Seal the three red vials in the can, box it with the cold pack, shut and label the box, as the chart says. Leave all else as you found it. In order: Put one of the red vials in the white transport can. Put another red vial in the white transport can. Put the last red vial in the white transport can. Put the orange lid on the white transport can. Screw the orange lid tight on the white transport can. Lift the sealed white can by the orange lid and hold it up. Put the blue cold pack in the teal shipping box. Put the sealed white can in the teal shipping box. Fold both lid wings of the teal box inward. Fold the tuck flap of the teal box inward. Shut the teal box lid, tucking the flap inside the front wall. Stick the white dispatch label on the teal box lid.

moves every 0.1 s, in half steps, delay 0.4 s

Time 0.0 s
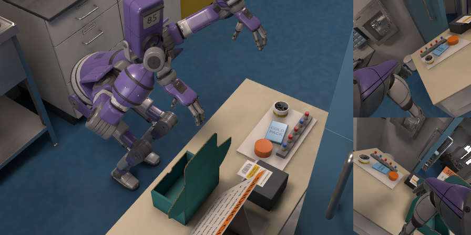C547 R490770509500600500583500444096t515488623i521606624m504606625r487607622e418773504 L550773603500600500417500556096t515512623i521394624m504394625r487393622e534775672

hold
Lm500502500
Li498500500m500519499r500511501
Li496500500m500544485r500542494
Li495500500m501556462r502564467
Lm502543456r503553448
Li498500500m502519467r503526454
Lr501503475
Lm501501493r500500492
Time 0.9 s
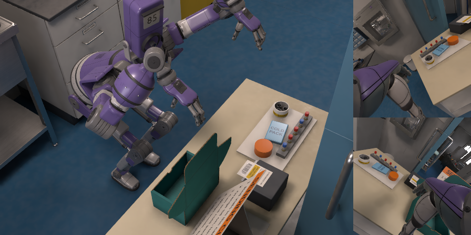C547 R490770509500600500583500444096t515488623i521606624m504606625r487607622e418773504 L550773603500600500417500556081t515512623i518394624m504437611r488435615e534775672

Lm500500496r500499496
Rm500498500 Lr500500498
Ri498500500m500481499r500489501
Ri496500500m500456485r500458494
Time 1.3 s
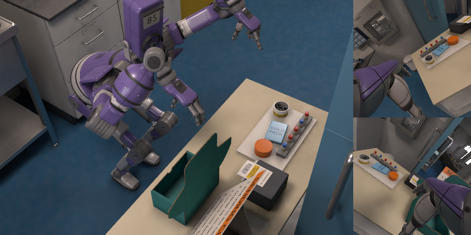C547 R490770509500600500583500444096t515488623i521606624m504606625r487607622e418773504 L550773603500600500417500556072t515512623i516395624m506456577r490460568e534775672

Ri495500500m502444462r502436467
Rm502457456r503447447
Ri498500500m502481467r502475456
Rm501495486r501496477
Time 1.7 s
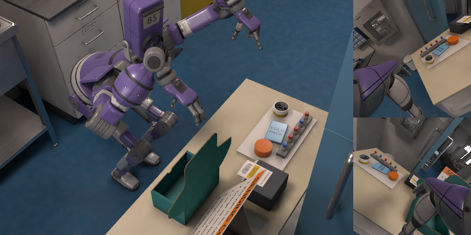C547 R490770509500600500583500444087t515488623i518605624m504574618r487579621e418773504 L550773603500600500417500556072t515512623i516395624m506456575r490460566e534775672

Rm500498493r500499493
Rm500500495r500500495
hold
R503502503501500498500
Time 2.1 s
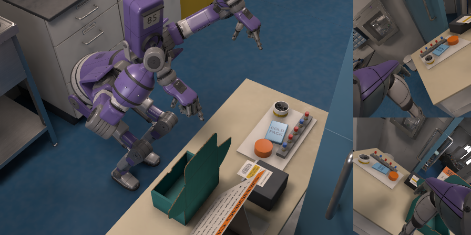C547 R490770509500600500583500444072t515488623i516605624m506544579r490540571e418773504 L550773603500600500417500556072t515512623i516395624m506456575r490460566e534775672

R509504508507502495500
R515506513511502493500e497498500
R520508519515502491500e493500499
R525508526519504487500e494504498
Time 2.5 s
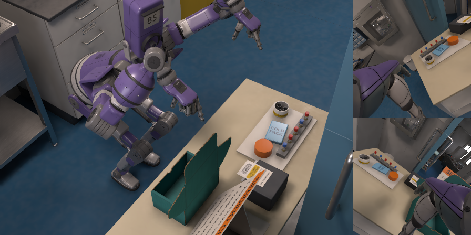C547 R490770509501600501583500444072t515488623i516605624m506544574r490540567e419774504 L550773603500600500417500556072t515512623i516395624m506456575r490460566e534775672

R530512533526504485500e495508496
R532512537531506484500e491502498
R534512544537508484500e491502498
R536510550544510484500e493506496
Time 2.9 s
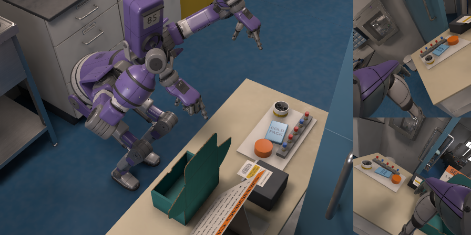C547 R496772515509599513581500442072t515488623i516605624m506544574r490540566e418774503 L550773603500600500417500556072t515512623i516395624m506456575r490460566e534775672

R537512556552512484500e493506496
R537508559561514486500e488508495
R536502560568518486500e488510495
R533498561577522491500e488510495
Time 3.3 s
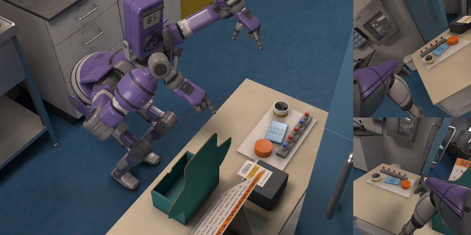C547 R504774526521589540578509438072t515488623i516605624m506544574r490540566e417775503 L550773603500600500417500556072t515512623i516395624m506456575r490460566e534775672

R531494557585524495500e488510495
R531488551592526501500e485508496
R529482540601530506500e485510496
R528478526608532511500e484514494
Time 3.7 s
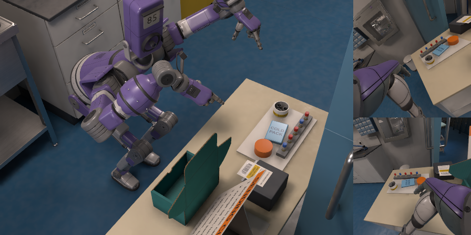C547 R512773540536556575570536439072t515488623i516605624m506544574r490540566e414776502 L550773603500600500417500556072t515512623i516395624m506456575r490460566e534775672

R529478509617534516500e481514495
R530480489624536522500e480510496
R530482470626536523500e483512496
R526478459627536522500e485514496
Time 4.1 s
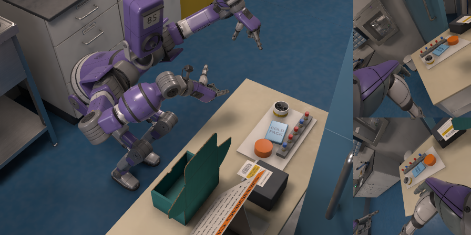C547 R518768548551504586558572462072t515488623i516605624m506544574r490540566e411779501 L550773603500600500417500556072t515512623i516395624m506456575r490460566e534775672

R517468457624532514500e487510497
R509450461616526504500
R498434467608522495500
R488420467605518488500
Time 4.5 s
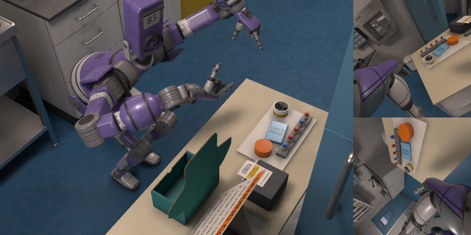C547 R525761541574449543543586528072t515488623i516605624m506544574r490540566e408781500 L550773603500600500417500556072t515512623i516395624m506456575r490460566e534775672

R478408454608518482500
R470406436606518481500
R464414424604518484500e507490504
R461428421600516489500e510492503
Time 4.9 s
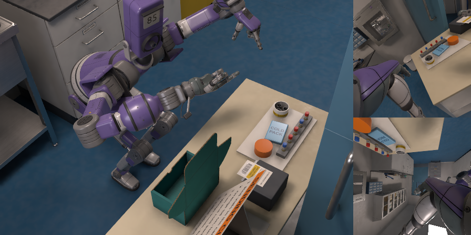C547 R526747531575438480552539576072t515488623i516606624m506544574r490540566e407781500 L550773603500600500417500556072t515512623i516395624m506456575r490460566e534775672

R460450429593512494500e509494502
R462470443588508497500e507492504
R462488458584506502500e507492504
R462504477580502509500e506492502
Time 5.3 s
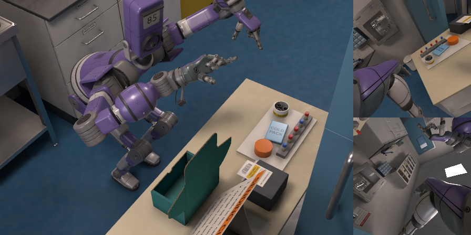C547 R518731514564466431563472572072t515488623i516606624m506544574r490540566e408779501 L550773603500600500417500556072t515512623i516395624m506456575r490460566e534775672

R461516494577496514500e503492503
R461524509570494516500e506494502
R461528522566492521500e506494502
R458534535562490525500e506494502
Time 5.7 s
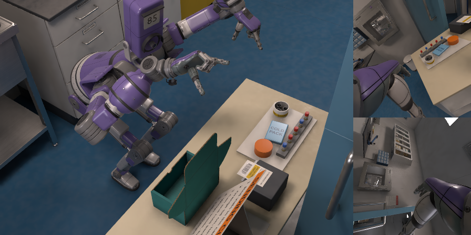C547 R509730504561523424567435535072t515488623i516606624m506544574r490540566e409777501 L550773603500600500417500556072t515512623i516395624m506456575r490460566e534775672

R457544543557490529500e503494503
R456554544554492532500e504498501
R452562546552496538500
R452566543547500541500
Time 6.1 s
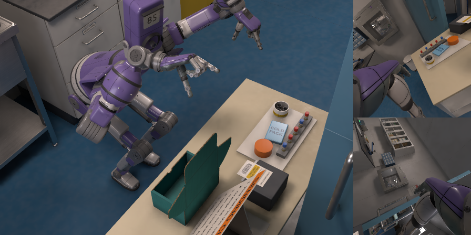C547 R501737509559559445575435510072t515488623i516606624m506544574r490540566e410776502 L550773603500600500417500556072t515512623i516395624m506456575r490460566e534775672

R450564539540504543500
R452556530531506538500
R454548524525508536500e508502499
R458540520520508532500
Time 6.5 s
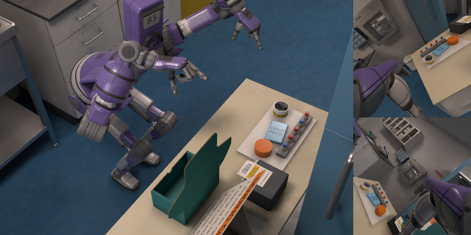C547 R490752520541588476589456492072t515488623i516606624m506544574r490540566e410776502 L550773603500600500417500556072t515512623i516395624m506456575r490460566e534775672

R463532516516506528500
R469526513512506523500
R474520510510506519500
R479514506506504515500
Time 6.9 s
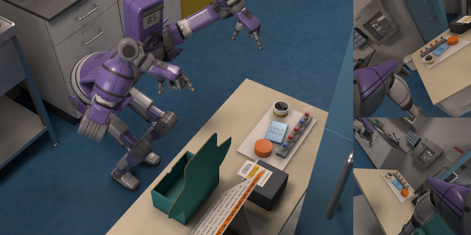C547 R479763527516598493597483480072t515488623i516606624m506544574r490540566e411776502 L550773603500600500417500556072t515512623i516395624m506456575r490460566e534775672

R487506503502502510500
R496502502
hold
hold
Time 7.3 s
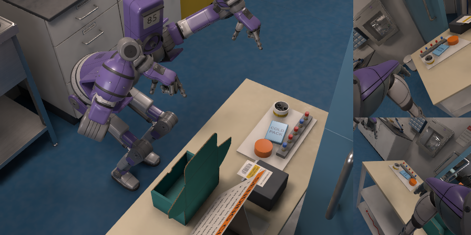C547 R472768529501600500597499476072t515488623i516606624m506544574r490540566e411775502 L550773603500600500417500556072t515512623i516395624m506456575r490460566e534775672

R500500500
B505500499
B518499497
B533497495
B546496494
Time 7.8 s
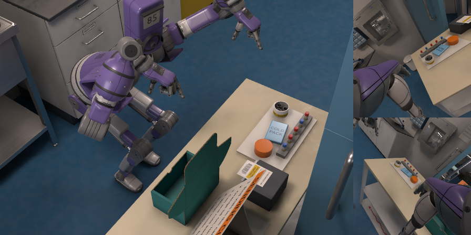C547 R472768529500600500597500476072t515488623i516606624m506544574r490540566e411775502 L550773603500600500417500556072t515512623i516395624m506456575r490460566e534775672

B555495492
B557495492
B555495492
B545496493
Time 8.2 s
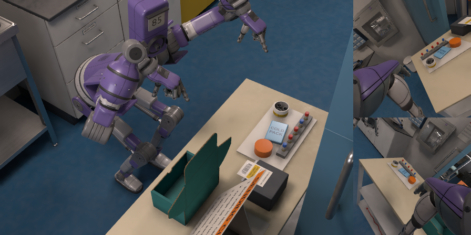C547 R480768521500600500597500474072t515488623i516606624m506544574r490540566e419775494 L559773593500600500418500557072t515512623i516395624m506456575r490460566e544775662

B533497495
B518498497
hold
hold
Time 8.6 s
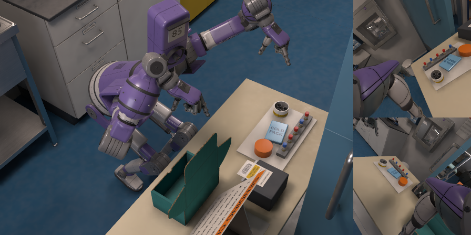C547 R496768504500600500596500472072t515488623i516606624m506544574r490540566e434775480 L577773575500600500419500559072t515512623i516395624m506456575r490460566e563775644

hold
hold
hold
hold
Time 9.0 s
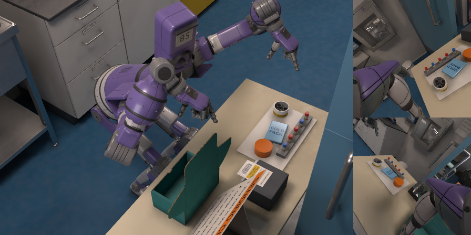C547 R498768501500600500596500472072t515488623i516606624m506544574r490540566e436775477 L579773571500600500420500560072t515512623i516395624m506456575r490460566e566775640

hold
E509506
E533523
E564545
E588561
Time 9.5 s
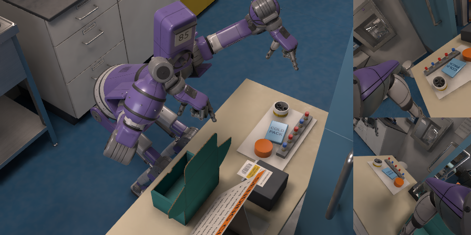C547 R498768501500600500596500472072t515488623i516606624m506544574r490540566e436775477 L579773571500600500420500559072t515512623i516395624m506456575r490460566e566775641

E593565
E575552
hold
hold
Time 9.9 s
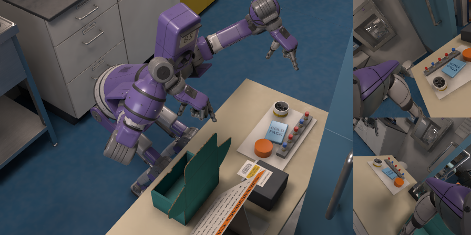C547 R498768501500600500596500472072t515488623i516606624m506544574r490540566e436775477 L579773571500600500420500559072t515512623i516395624m506456575r490460566e566775641

hold
hold
hold
hold
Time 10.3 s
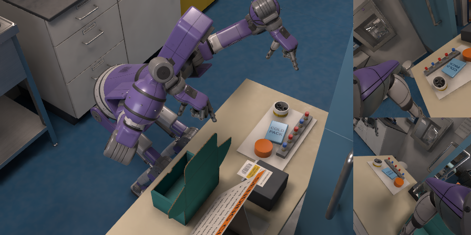C547 R498768501500600500596500472072t515488623i516606624m506544574r490540566e436775477 L579773571500600500420500559072t515512623i516395624m506456575r490460566e566775641

hold
L513510480500502500500t500495501i500504501
L526520458500504500500t500490501i500510501
L537530438500506500500t500489501i500511501
L541536429500506500500t500487500i500513500
L545542423500508500500t500488500i500513500
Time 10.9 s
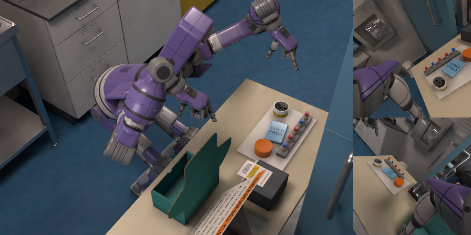C547 R498768501500600500596500472072t515488623i516606624m506544574r490540566e436775477 L581774569500600500420500560068t515510624i516397625m506456575r490460566e566776640

L547546422499508498500t499487500i499513500
L544554425t500486500i500513500e506516457
L540558432499502498500t500487500i500512500
L535558443t500490500i500512500
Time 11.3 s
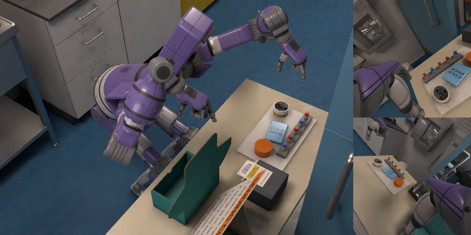C547 R498768501500600500596500472072t515488623i516606624m506544574r490540566e436775477 L589781555499600501423499564047t515496624i516412625m506456575r490460566e568779630

L527558456t500491500i500506500
L520544468t500493500i500504500
L513526480t500498500i499503500
L506514488i499501500
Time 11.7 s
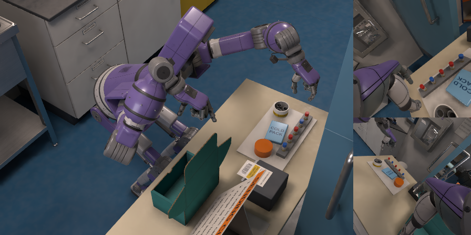C547 R498768501500600500596500472072t515488623i516606624m506544574r490540566e436775477 L597792541500600501425499566024t515481624i515427625m506456575r490460566e570783621

Lt501493498i501508498m500500499r500500499
Lt500498500i500502500r500500499
Lt501493499i501507499
L501502502t499502501i499498501r500500501
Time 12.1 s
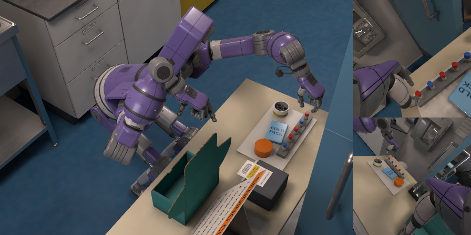C547 R498768501500600500596500472072t515488623i516606624m506544574r490540566e436775477 L600799536500600500425500566017t515476624i515431625m506456575r490460566e570786618

L501516502t500499500i500501500r500500501
L503530501t500495499i500505499m500500499r500500499
L503534501t500501500i500499500m500500501r499500500
L502528499500502500500r499500500
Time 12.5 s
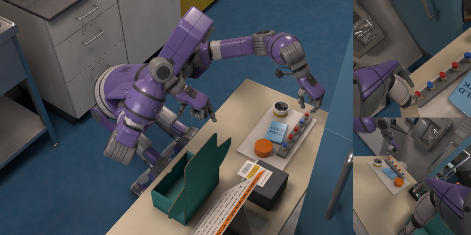C547 R498768501500600500596500472072t515488623i516606624m506544574r490540566e436775477 L600800536500600500424500566011t515472624i515435625m506456574r490460566e570786618

L500518500m500500501r500500501
hold
hold
Lt500498500i500501500
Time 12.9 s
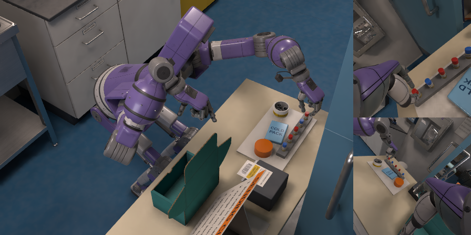C547 R498768501500600500596500472072t515488623i516606624m506544574r490540566e436775477 L601806536500600500425500566011t515472624i516435625m506456574r489460566e571790619

Lt500496500i500503500
hold
Lt500496500i500503500
Lt500497500i500503500
Lt500497500i500503500
Lt500497500i500503500
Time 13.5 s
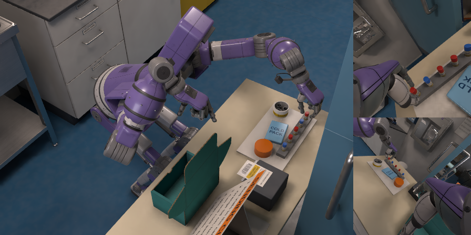C547 R498768501500600500596500472072t515488623i516606624m506544574r490540566e436775477 L601807536500600500425500566009t515470624i516436625m506456574r490460566e571790620

Lt500497500i500504500
Lt500499500i500501500
Lt500494498i501506498m500500498r500500498
Lt501489496i502511496m500500497r500500497
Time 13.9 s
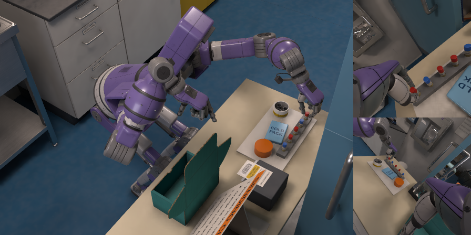C547 R498768501500600500596500472072t515488623i516606624m506544574r490540566e436775477 L601806536500600500425500566004t515467624i516439625m506456574r490460566e571790620

Lt501487495i502513495m500500497
L500498500t501487496m500500497r500500497
L502492499m500500497r500500497
L502482499m500500497
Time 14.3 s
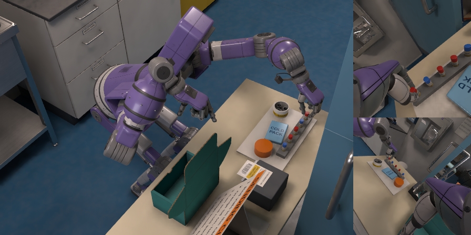C547 R498768501500600500596500472072t515488623i516606624m506544574r490540566e436775477 L601806536500600500425500566002t515465624i516441625m506456572r490460564e571790620

L500468500t501487496m500500497r500500497
L498452501
Re500500500 L490438507m500500497r500499497e489462492
L477432513e488458503
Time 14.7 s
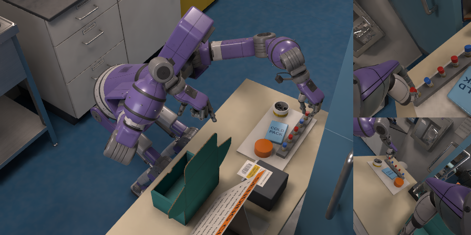C547 R498768501500600500596500472072t515488623i516606624m506544574r490540566e436775477 L601804536500600500425500566002t515465624i516441625m506456569r490460561e571789619

L455452531
L434476543i502512496m500500497r500499498
L431502547
L436516542
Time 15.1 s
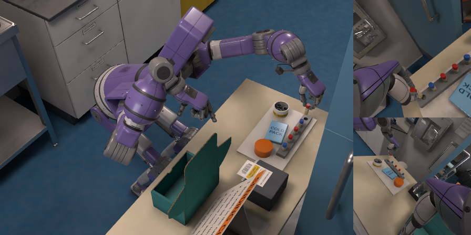C547 R498768501500600500596500472072t515488623i516606624m506544574r490540566e436775477 L599793537500600500425500566002t515465624i516441625m507456566r490459558e569782618

L461528525
L485532510
L498522501
L500508500501500502500
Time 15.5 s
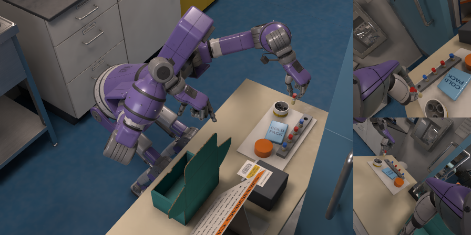C547 R498768501500600500596500472072t515488623i516606624m506544574r490540566e436775477 L585791546501600500425501566002t515465624i516441625m507456563r490458556e570783627

hold
hold
L500508500
L500516500
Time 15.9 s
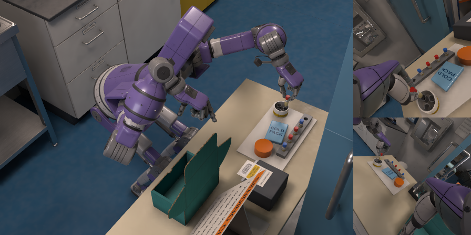C547 R498768501500600500596500472072t515488623i516606624m506544574r490540566e436775477 L583795548501600500425500566002t515465624i516441625m507456563r490458556e571785629

L500522500
L500526500
L500528500e502508513
L501528502
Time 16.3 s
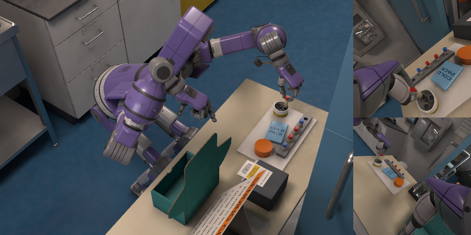C547 R498768501500600500596500472072t515488623i516606624m506544574r490540566e436775477 L583797548500600500425500566002t515465624i516441625m507456563r490458556e571786629

L498524501
L500522500t501490497i501509497m500499500r500499500
L500512500t500497499i500503499m500499500
Lt500501500i500499500m500501500r500501500
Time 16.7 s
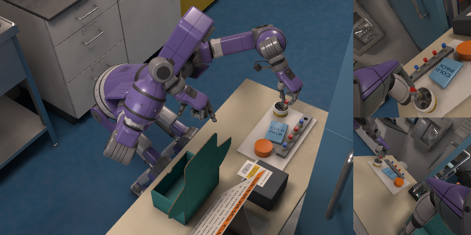C547 R498768501500600500596500472072t515488623i516606624m506544574r490540566e436775477 L583803548500600500425500566002t515465624i516441625m507456563r490458556e571788631

Lt500501500i500499500m500501500r500501500
Lt500502500i500498500
Lt500502500i500497500
Lt500503500i499496500
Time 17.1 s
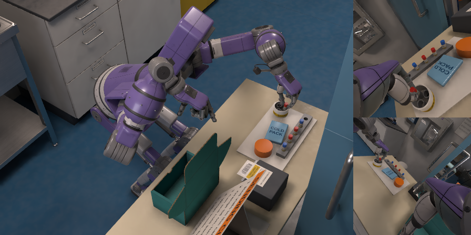C547 R498768501500600500596500472072t515488623i516606624m506544574r490540566e436775477 L583805548500600500425500566004t515467624i516440625m507456563r490458556e571790632

Li499495501
hold
hold
L502498499i500498500m500500501r500500501
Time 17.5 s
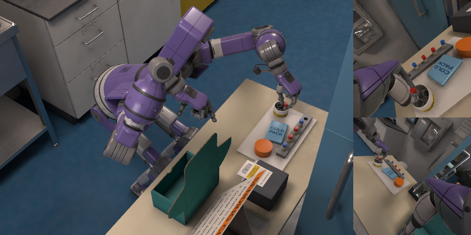C547 R498768501500600500596500472072t515488623i516606624m506544574r490540566e436775477 L583805548500600500425500566007t515469624i516438624m507456563r490458556e571790632

L502478495t500501500i500500499m500500505r500501505
L501460484t500503500i500499500m500501504
L504464458m500500508r500501506
L508478434r500501505
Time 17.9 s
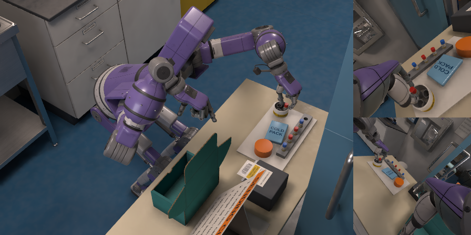C547 R498768501500600500596500472072t515488623i516606624m506544574r490540566e436775477 L583805548500600500425500566010t515470624i515434625m507456563r490458556e571790632

L513492416r500501504
L513500412m499500502r500500503
L512504419m499500502
L509504431
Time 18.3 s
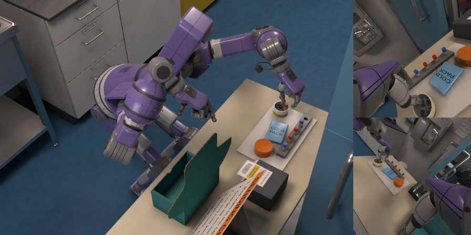C547 R498768501500600500596500472072t515488623i516606624m506544574r490540566e436775477 L584799539500600500425499566013t515473624i515433625m507457571r490460563e571786622

L507504450e488492457
L504502467e492494475
L501500484e493498490
Le499500498
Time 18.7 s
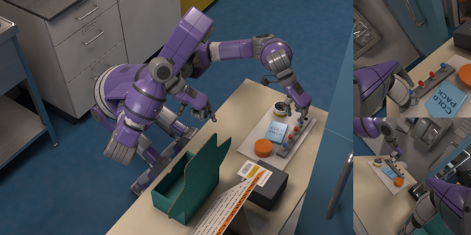C547 R498768501500600500596500472072t515488623i516606624m506544574r490540566e436775477 L587799521500600501425499566013t515473624i515433626m506457574r490460566e567784606

L500500500
hold
L500502500i500501500
L500516500
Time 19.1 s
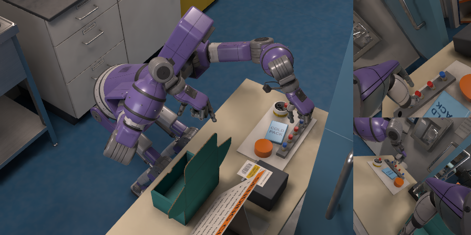C547 R498768501500600500596500472072t515488623i516606624m506544574r490540566e436775477 L587799518500600500425500566013t515473624i515433626m506457574r490460566e566783602

L503530501
L503534501
L501528502
L500518500
L500506500
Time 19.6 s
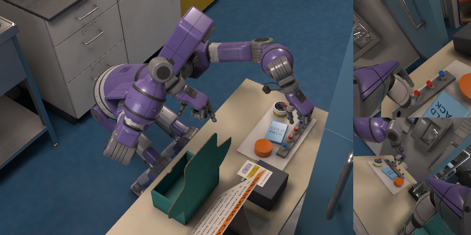C547 R498768501500600500596500472072t515488623i516606624m506544574r490540566e436775477 L587803518500600500425500566013t515473624i515434626m506457574r490460566e567785603

hold
Lt500498501i500503500
Lt500496500i500506500
hold
